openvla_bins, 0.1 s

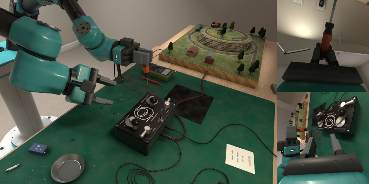R -86 2 522, 79 25 56, -16 97 -20, 44. L 29 -112 598, 89 26 -37, 45 -47 76, 17. Camera 465, 4 -80 -60

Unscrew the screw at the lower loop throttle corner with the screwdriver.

128 128 128 128 128 128 120 128 128 129 126 110 118 0
